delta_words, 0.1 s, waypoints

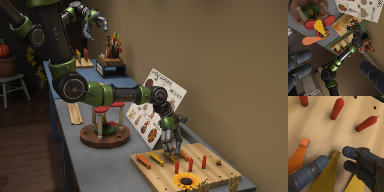R 139 614 1156, 17 85 -50, -63 -30 -72, 20, tips 0 -19 146, 12 18 146, -12 18 147. L -222 235 1662, 35 62 -71, 83 -55 -7, 70, tips 0 44 145, 12 -43 146, -12 -43 146. Base. Camera 685, 1 32 95, 100 -3 0

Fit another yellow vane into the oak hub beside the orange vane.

R right 4 down 15 near 7 close 1t500500500i500499500m500500500 L right 0 tipaway 0 open 1t500501500i500500501m500500500 B500500500
